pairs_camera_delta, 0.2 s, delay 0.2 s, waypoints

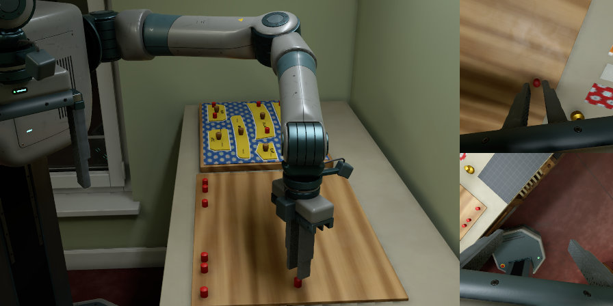R -266 54 714, 2 91 42, -79 27 -55, 128. L 131 218 1004, 2 90 43, 48 37 -80, 24. Base. Camera 677, -2 -91 -42

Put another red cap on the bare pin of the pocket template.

R: position x=+0 y=+0 z=+0 | L: position x=+1 y=+22 z=+10 rotation rx=+0.1 ry=+0.0 rz=+0.0 | base forward=+0 left=+0 turn_left=+0.0
